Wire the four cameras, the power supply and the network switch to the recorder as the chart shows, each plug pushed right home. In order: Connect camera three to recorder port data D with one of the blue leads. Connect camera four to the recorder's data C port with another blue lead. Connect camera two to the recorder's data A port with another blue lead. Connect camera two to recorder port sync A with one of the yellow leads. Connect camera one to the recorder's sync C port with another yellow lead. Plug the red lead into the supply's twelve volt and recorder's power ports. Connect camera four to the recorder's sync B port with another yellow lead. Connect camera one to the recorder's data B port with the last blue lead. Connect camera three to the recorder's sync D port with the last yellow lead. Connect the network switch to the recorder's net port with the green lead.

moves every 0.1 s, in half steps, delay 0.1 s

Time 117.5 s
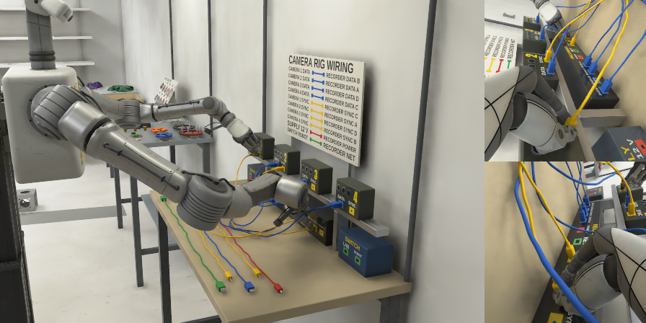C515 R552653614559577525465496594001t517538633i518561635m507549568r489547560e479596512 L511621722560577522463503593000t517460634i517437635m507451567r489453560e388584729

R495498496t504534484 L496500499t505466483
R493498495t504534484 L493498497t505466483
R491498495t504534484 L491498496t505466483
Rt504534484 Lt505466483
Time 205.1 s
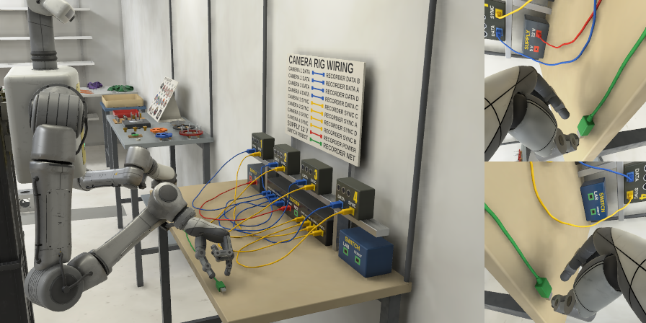C515 R485654539522577440594500535012t515530634i517571636m507547580r489543571e392643504 L424655701477576560406500465013t515470634i516428635m507453580r489456571e333634690

R499530497e493496491 L498526499
R499522497500500500500e496498494 L498520499
R498514499 L498514499
R498506499 L498508499
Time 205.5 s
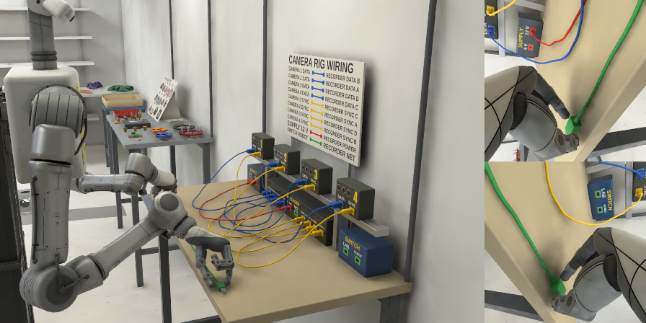C515 R485659539522577439594500534012t515530634i517571636m507547580r489543571e391642503 L424659701477576560407500464013t515470634i516428635m507453580r489456571e332634690

R498502499
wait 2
Rt500502500i500497499
Rt501505500i500494500 Lt500496500i500504500
hold
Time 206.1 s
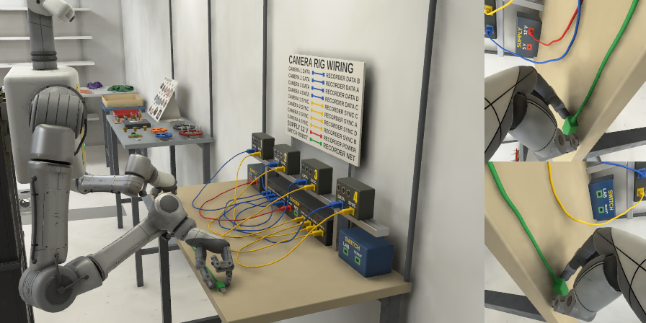C515 R485660539522577440594500535010t515531634i517569635m507547580r489543571e390642503 L424660701477576560407500464013t515470634i516428635m507453580r489456571e331634689

Rt500504500i500495500 Li500504500
Rt500499500i501498499 Lt500497500i500504500
Rt501511497i502487496m500500499r500500499 Li500504500
Rt502524491i504476490m500500497r500500497 Lt500497500i500505500
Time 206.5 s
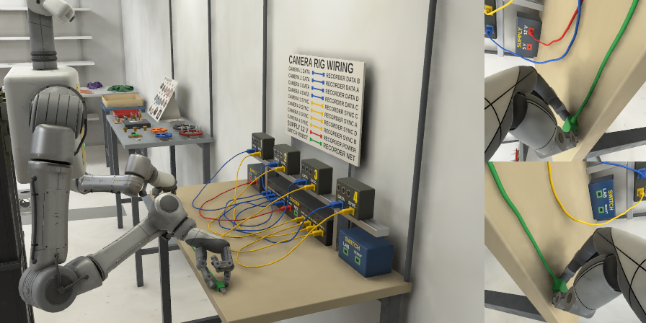C515 R485660539522577440594500535006t516534634i517566636m507547580r489543571e390642503 L424660701477576560407500464007t516466634i516433635m507453580r489456571e331634689

Rt504533486i506469485m500500496 Lt500495499i501506498
Rt502525490i504477490r500500497 Lt502481493i504519492m500500497r500500497
Rt501516495i503484495m500500497r500500497 Lt503468486i506531485
Rt501515495m500500497r500500497 Lt504465483i506533483m500500496r500500497
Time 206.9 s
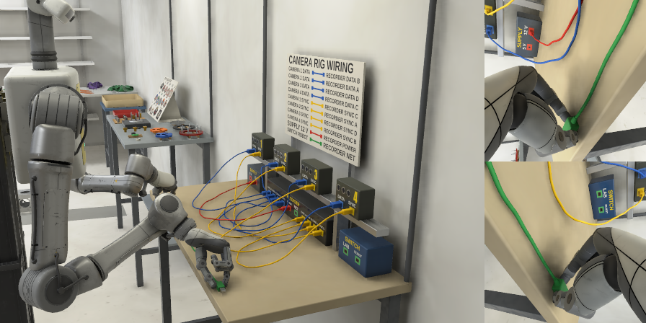C515 R485660539522577440594500535003t516536634i517564635m507547576r489543568e390642503 L424660701477576560407500464004t516465634i517436635m507453579r489456571e331634689

Rt501516495i503484494m500500497r500500497 Lt504466484m500500497r500500497
Rt501516495m500500497r500501497 Lt504466484i506533483m500500497r500500497
Rt501516495m500500497r500501497 Lt504466484m500500497r500500497
Rt501516495m500500497r500501497 Lt504466484m500500497r500499497
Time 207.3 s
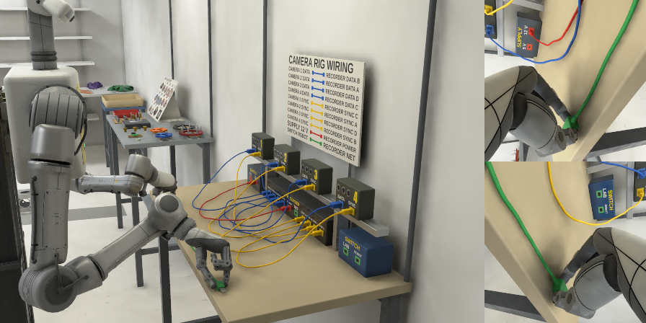C515 R485660539522577440594500535004t516535634i517564635m507547573r489544564e390642503 L424660701477576560407500464003t516463633i517436635m507452575r489456566e331634689

R500498500t501516495m500500497r500501498 L500498500t504466484m500500497r500499497
R506490502500496500500t501516495m500501497 L506490500500504500500t504466484m500500497r500499497
R514478503500492500500t502516495r500502499 L515478501500508500500t504466484m500500497r500499497
R527460508500486500500t502516494 L530460501500516500500t504466484m500500497
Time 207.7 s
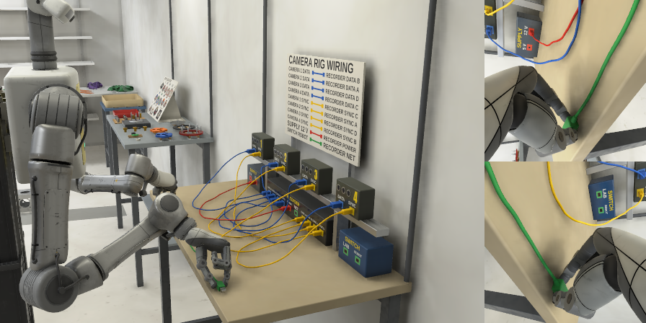C515 R485659539522577440594500535004t516535634i518564635m507548569r489545561e391642503 L425659701477576561406500465003t516463633i517436635m507452571r489455562e332634690

R541446511500478500500t502516494 L545446500500522500500t504466484m500499497r500499499e537484538
R554436515500472500500t502516495 L562436496500528500500t504466484e552480544
R563432514501470498500t502520493i503481492 L572430491500530500500t504466484e564480544
R566436513501468498500t503524491i504477490 L578432481498532499500t504466484
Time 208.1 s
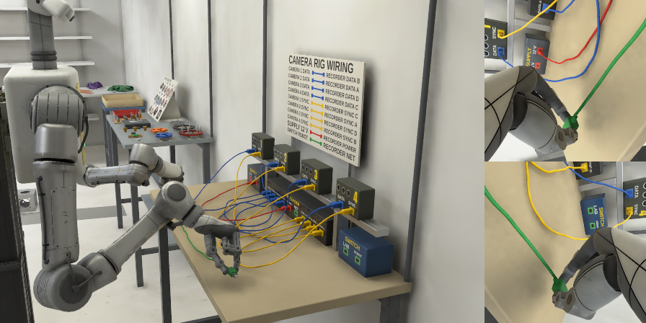C515 R494649542531576443587501549005t516535633i518564635m507548568r489547560e401641500 L434649702486576563402499480003t516463633i517436635m507451568r489454560e339631697

R565444508502468501500t503527489i504474488 L580438471498534499500t504466484
R564452506502468501500t504530487i502471485 L582446461501534498500t504466484
R563460503503468499500t505533485i498468482 L583454453501532498500t504466484
R562468500501466498500t505534484i503466482 L583462446498532499500t504466484
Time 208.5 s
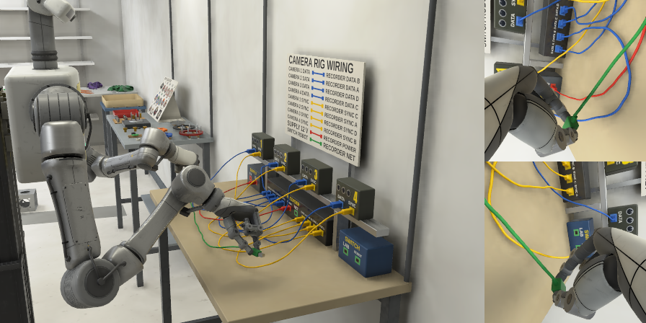C515 R510637545544577453572501569003t516536633i519563635m507548568r489547560e421634492 L454635695504576565400499506003t516463633i517436635m507451567r489454560e360627703

R561474498500466500500t506535484 L581468441498534499500t504466484
R557482496502466501500t506535484 L580474437498534499500t504466484
R555484498503466499500t506534484 L577478433498534499500t504466484
R551488496503466499500t506535484 L577482429498534499500t504466484e574482497
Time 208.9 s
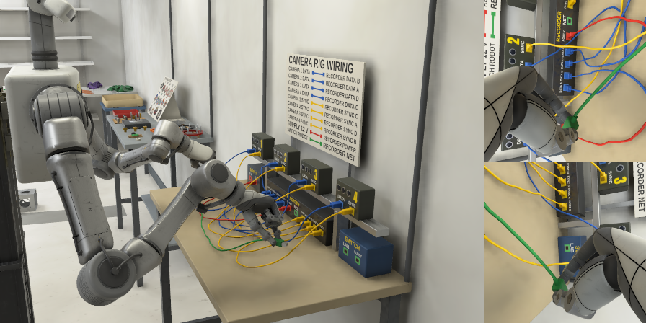C515 R522632545553577463556501583003t516536633i518563635m507548568r489547560e429627485 L470630684516576563404499526003t516463633i517436635m507451567r489454560e372625703

R550490493503466499500t506535484 L575484428499534497500t504466484e571480493
R548494493502466501500t506535484 L574486426499534497500t504466484e569480488
R546494492502468501500 L572488425498534499500t504466484
R545494494502468501500 L571492422498534499500t504466484
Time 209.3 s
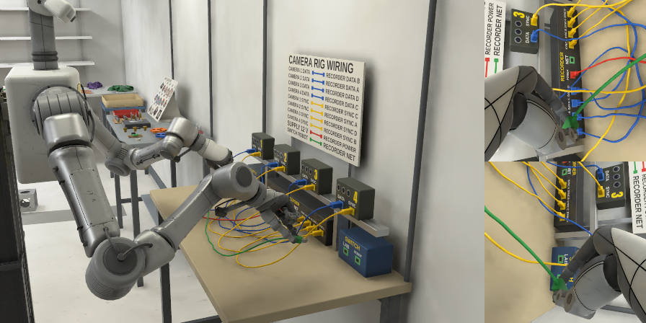C515 R533631545560577478534501594003t516536633i518563635m507548568r489547560e436616476 L487626669531576557413499549003t516463633i517436635m507451567r489454560e388621701

R543496493500466500500 L569494422498534499500t504466484
R542498492500466500500 L567496421498534499500t504466484
R539500494502466501500 L568498423496534499500t504466484
R537504497502468501500 L565504431496534499500t504466484
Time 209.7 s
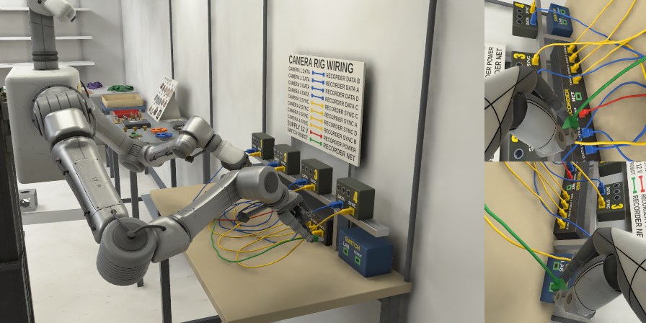C515 R544630545564577494508501600003t516536633i518563635m507548568r489547560e446600468 L505625650545576547429498570003t516463633i517436635m507451567r489454560e405615695

R539508500503470499500 L562512440498532499500t504466484
R538520506502474501500 L554526461498528499500t504466484
R538530513504478501500 L548540480496524499500t504466484
R537540521504482501500 L545554500494520498500t504466484
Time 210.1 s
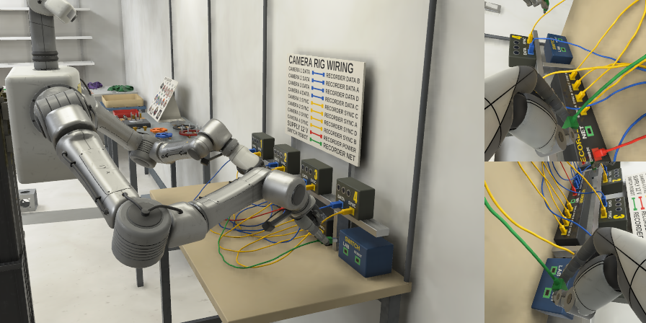C515 R553633546564577508487500599003t516536633i518563635m507548568r489547560e454593470 L519629638553576536445498584003t516463633i517436635m507451567r489454561e413611692

R536548524503484499500 L542564514497520497500t504466484
R537552525503484499500 L539570521497518497500t504466484
R536552524502486501500 L538568523496518499500t504466484
R532548523502488501500 L533562519496516499500t504466484
